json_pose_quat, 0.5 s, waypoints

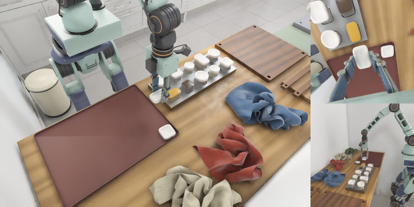R 496 71 110, 0 -1 -100, 100 -5 0, 44. Base. Camera 868 -256 669, -48 40 -78, 62 79 2
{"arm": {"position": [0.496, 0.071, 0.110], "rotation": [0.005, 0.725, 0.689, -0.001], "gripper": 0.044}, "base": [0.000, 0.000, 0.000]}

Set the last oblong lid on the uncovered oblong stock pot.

{"arm": {"position": [0.492, 0.148, 0.092], "rotation": [0.001, 0.716, 0.698, -0.001], "gripper": 0.035}}
